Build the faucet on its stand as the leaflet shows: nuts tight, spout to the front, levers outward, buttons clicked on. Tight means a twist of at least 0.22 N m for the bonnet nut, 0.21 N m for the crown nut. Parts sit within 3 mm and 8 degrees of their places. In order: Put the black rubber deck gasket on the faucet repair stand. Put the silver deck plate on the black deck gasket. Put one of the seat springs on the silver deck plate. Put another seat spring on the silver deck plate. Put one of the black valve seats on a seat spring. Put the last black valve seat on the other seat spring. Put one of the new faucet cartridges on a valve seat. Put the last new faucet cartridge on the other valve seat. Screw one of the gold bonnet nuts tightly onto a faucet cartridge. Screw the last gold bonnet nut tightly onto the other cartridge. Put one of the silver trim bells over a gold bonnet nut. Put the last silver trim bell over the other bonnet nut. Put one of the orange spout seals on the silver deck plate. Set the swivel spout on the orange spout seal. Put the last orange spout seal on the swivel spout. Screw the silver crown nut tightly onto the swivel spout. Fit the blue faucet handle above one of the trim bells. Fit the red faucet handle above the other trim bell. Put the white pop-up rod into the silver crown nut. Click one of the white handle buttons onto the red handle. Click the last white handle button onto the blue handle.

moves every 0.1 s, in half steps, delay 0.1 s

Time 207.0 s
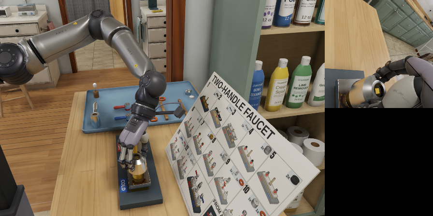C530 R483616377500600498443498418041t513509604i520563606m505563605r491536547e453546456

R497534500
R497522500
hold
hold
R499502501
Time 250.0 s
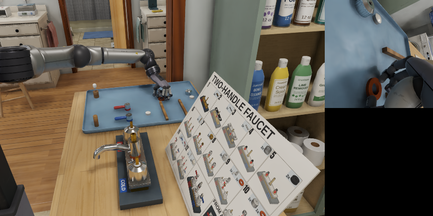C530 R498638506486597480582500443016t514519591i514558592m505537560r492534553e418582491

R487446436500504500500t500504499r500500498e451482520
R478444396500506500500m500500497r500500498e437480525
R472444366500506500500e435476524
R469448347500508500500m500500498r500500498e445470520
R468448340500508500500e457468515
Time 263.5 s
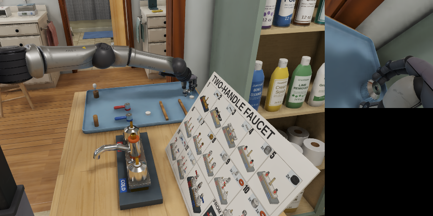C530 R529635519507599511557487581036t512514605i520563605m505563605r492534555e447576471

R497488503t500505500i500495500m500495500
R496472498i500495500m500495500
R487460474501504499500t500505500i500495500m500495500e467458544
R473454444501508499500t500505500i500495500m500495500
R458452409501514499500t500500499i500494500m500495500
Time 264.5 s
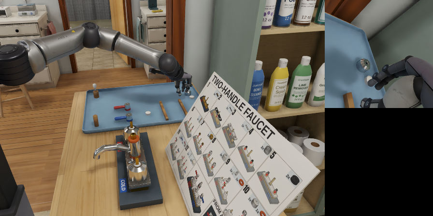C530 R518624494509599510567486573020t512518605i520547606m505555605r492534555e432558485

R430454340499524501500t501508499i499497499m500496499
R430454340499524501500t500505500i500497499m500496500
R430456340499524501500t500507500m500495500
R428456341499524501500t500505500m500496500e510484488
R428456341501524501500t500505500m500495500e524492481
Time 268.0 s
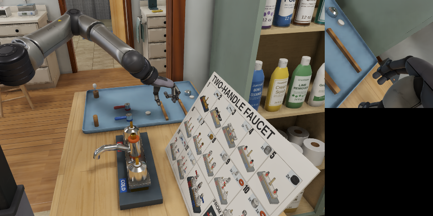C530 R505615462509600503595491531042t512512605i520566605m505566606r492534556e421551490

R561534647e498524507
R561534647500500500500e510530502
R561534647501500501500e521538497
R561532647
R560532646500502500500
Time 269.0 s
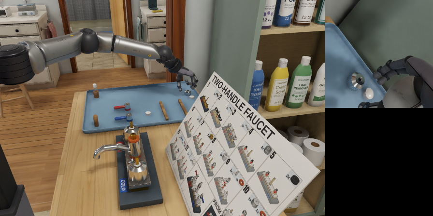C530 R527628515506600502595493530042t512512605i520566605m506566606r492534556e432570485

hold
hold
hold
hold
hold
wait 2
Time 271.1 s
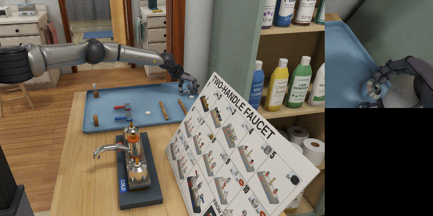C530 R528636517506600502595493530041t513512605i520566605m506566606r492534556e436575482

R499502501t500505500i500496500m500495500
R497502503i500495500
Ri500495500m500494500
R497500503t500505500i500495500m500494500
R499486501t501505500i500495500m500494500
R496470496500502500500t501505500i500495500m500494500e488488511
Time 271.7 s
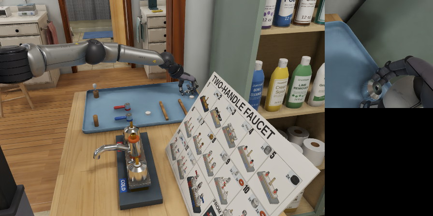C530 R528636518506600502595494530029t512517605i520559605m505558606r492534556e436576482

R483454467500512500500t500505500i500495500m500494500
R466446430500526500500t500500499i500495500m500494500
R450444391501538499500t500504499i500498500m500498499
R438448364500548500500t501512498i499496499m500496498r500500498e416444550
R434452347500554500500t502519496i499495498m499495497
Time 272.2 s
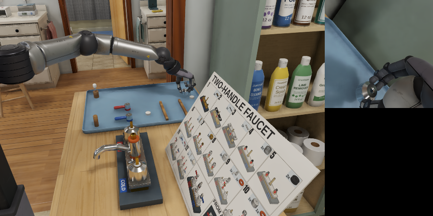C530 R523627505507600501599493514024t512518604i520556606m506554606r492534555e425566490

R431452341499556499500t502519495i499493497m499493496r500500497
R430452340499556499500t502519495i499490497m499490496
R430452340499556501500r500500498e448472517
R430452340499558501500t501518495r500500498
R430454340499558501500m500491497r500500498
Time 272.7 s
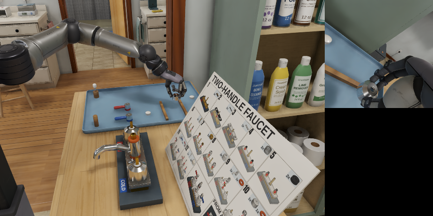C530 R510619475507600499597493478022t513520605i521556605m505553605r492534552e413559494

R430454340499558501500
R430454340500558500500r500500498e490486501
R430454340500558500500e503492497
R431454341500558500500
R431454341499558501500m500491496r500501498
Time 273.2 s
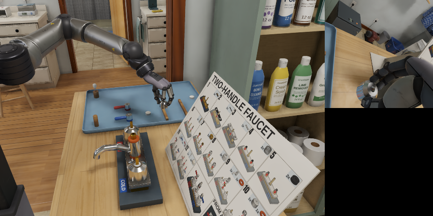C530 R497609442506600497580493441022t512520604i521556605m505554606r492534549e411556495

R431454341499556501500
R431454341499556501500e546496482
R431454344500556500500e556502479
R432456345500556500500t502518495i498490497r500501499
R437462357500552500500
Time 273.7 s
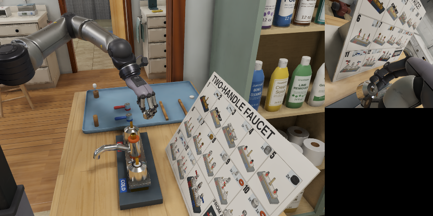C530 R485602415504600495557493418022t512520604i521556605m505554606r492535547e420554491

R449488387499540501500
R464512422497528500500
R478522458
hold
hold
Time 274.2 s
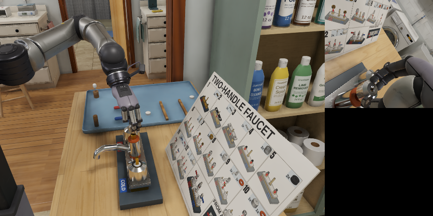C530 R479602399503600494540493409022t513520605i520556605m505553605r492536547e428554487

R496500498500502500500
hold
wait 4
R499500501
hold
hold
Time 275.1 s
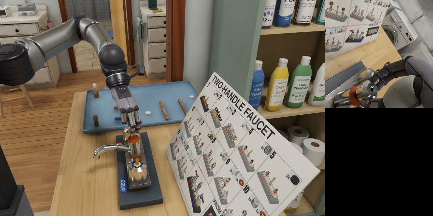C530 R479603399503600494539493408022t513520605i520556605m505553605r492536547e428554487

hold
R496498498507500499500
R493498495516500499500
hold
hold
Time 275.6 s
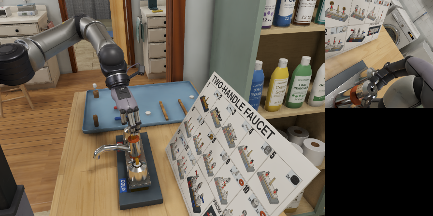C530 R478603399503600499539498408022t513520605i520556605m505553605r492536547e430552485

R496502498
R497508500
R497514500
R497516500501504499500
R497514500501522499500
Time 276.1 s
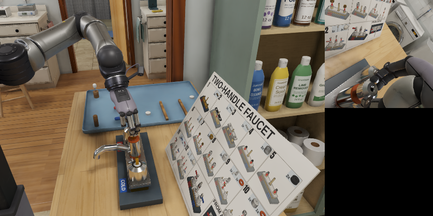C530 R478604399503600500539499408022t513520605i520556605m505554605r492536547e431552485

R497510503501544499500
R497504506500564500500e507558507
R497500506500580500500
R495498507500588500500
R495498507500592500500
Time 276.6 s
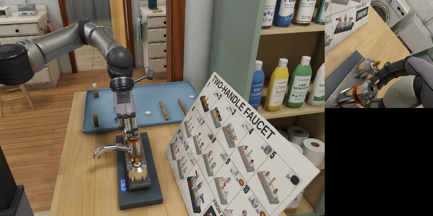C530 R478606399503600500502500400022t512521604i520556605m506554605r492536547e433560485

R495498507499588501500
R497498506499578501500
R497498506499556501500
hold
hold
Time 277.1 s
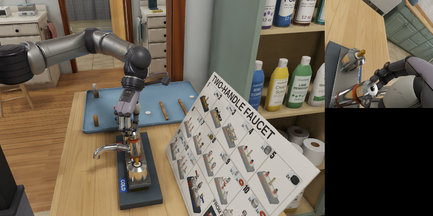C530 R478606399502600498456499410022t513521604i520556605m506554605r492536547e438565481

hold
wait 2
R496498501t501513497i498492498m500493498r500501500
R496498498t500505499i499497499m500498499r500501500
R497500494501500501500t500499500i500501500m500501500r500499500
R499500487t500498500i500502500m500502500r500499500
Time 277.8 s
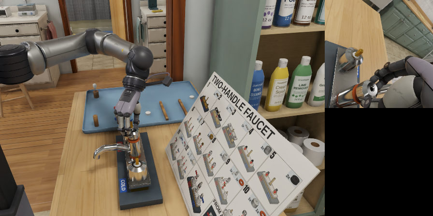C530 R478606399502600498455499411024t513519605i520557605m506555606r492536547e438565480

R501502480t500497500i500504500m500504500
R500502473501500501500t500497500i500505500m500505500
R497504467503500503500t501491500i500511500m500514500r500499504
R492502461t501488499i500513500m500516500r500499506
R488502460t502490499r500499506
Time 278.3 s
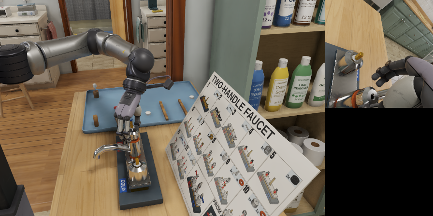C530 R478606395500600499455500411051t511504604i520568605m506568606r492534550e442565477

R482500462t503495499i500506500r500500505
R476500471t502501500r500500503
R473498476t500505500
R471498483t497509501
R471498492t493512501
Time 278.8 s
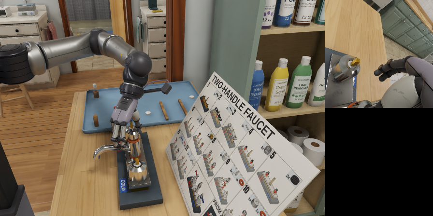C530 R476607391501600499455500411068t523493603i520573605m506574606r492534555e443564475

R473498503501500501500t492514501
R478498515t488515501
R485500525t484515501
R492500529t481513501
R497500530t478511501
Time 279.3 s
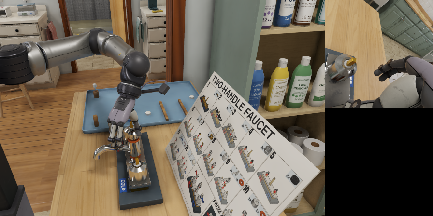C530 R475607392501600500454500411055t530505603i520574605m506574606r492534555e442564477

R503500527t477507500
R506500519t476507500
R505500509t476507499
R505498493t478510497
R505498482
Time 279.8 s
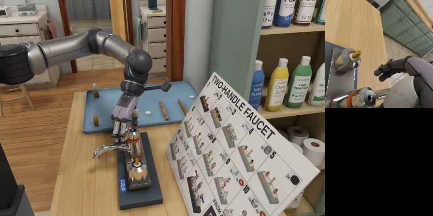C530 R476607395500600500455500411054t502507603i520574605m506574606r492534555e441564478

R504500475t495506499
R497500473t503504501
R489498473t509502503e512504486
R484498474t514504504e507508493
R481498476t517505504
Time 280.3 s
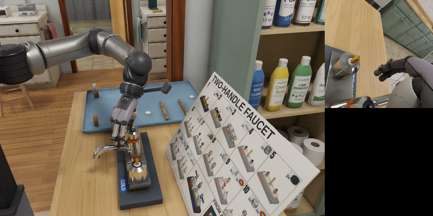C530 R475607392500600500455500410056t493505601i520573605m506574606r492534555e443565475

R484500485t519506504
R487502498t520502503
R491502511t517498502
R496502522t514494500
R501502528t511491500
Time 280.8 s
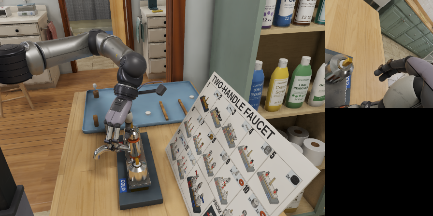C530 R472607390500600500455500411044t513517605i520574605m506574606r492534555e443565476

R510502532t508487500
R518504532t506482500
R526504528t504477500
R530506524t504472499
R532508517t504468499
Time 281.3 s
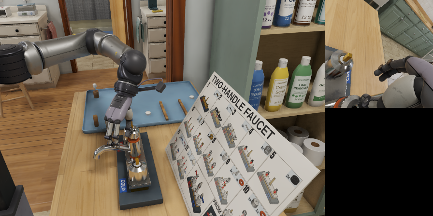C530 R473606393500600500454500411037t515524603i520574605m506574606r492534555e441565478

R531510510t504463498
R525512501t505459497
R520512495t507456495
R515512492t510455493
R509514492t513458493
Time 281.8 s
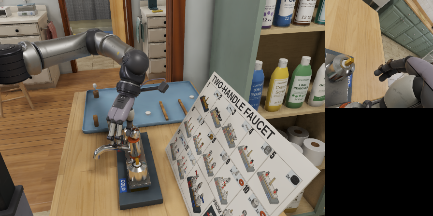C530 R474605390500600500455500411046t507515605i520574605m506574606r492534555e443565475

R503514497t515462492
R500514503t518467492
R498512510t518472493
R499512517t517476493
R503510524t515480494
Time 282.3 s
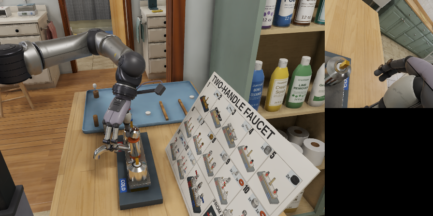C530 R472606388500600501455500411056t512505605i520574605m506574606r492534555e444565475

R508510530t513483495
R515510535t512485495
R521510538t509484496
R527510538t507481496
R531510534t503479497
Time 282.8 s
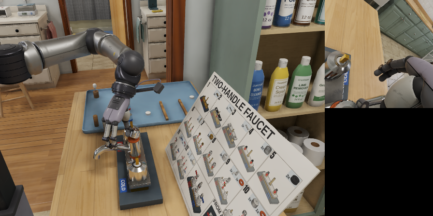C530 R472606392500600500455500411045t518516603i520574605m506574606r492534555e441565477

R534510529t501476498
R533510524t502474498
Rt500472499
Rt500471499
Rt502471499
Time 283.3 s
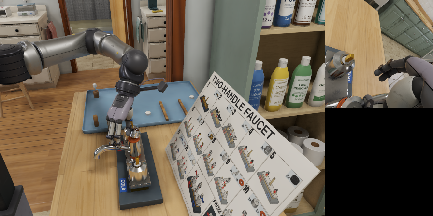C530 R474606393500600500454500411038t512523602i520574605m506574606r492534555e441565477

hold
Rt504470499
hold
R516512518
R512510513
R505510506t504469500
